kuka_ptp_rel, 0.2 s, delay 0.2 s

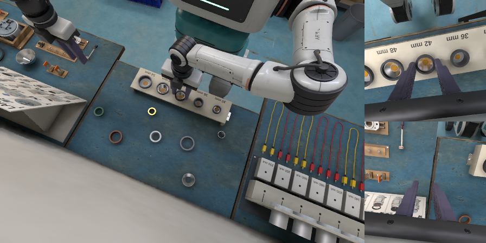R joints 113 79 -104 114 -82 96 -145, 381 -386 162, 0 0 -100, 0 100 0, 32. L joints 103 8 -108 114 -85 70 -77, 310 -14 63, 0 0 -100, 1 100 0, 44. Torso joints 335. Base. Camera 600 97 720, -27 -8 -96, -41 91 4

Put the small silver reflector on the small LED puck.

R: PTP_REL {A1 -0.02, A2 -0.02, A3 -0.01, A4 -0.06, A5 0.00, A6 -0.02, A7 -0.04}
L: PTP_REL {A1 1.05, A2 5.76, A3 -0.21, A4 2.59, A5 0.41, A6 0.73, A7 -3.33}
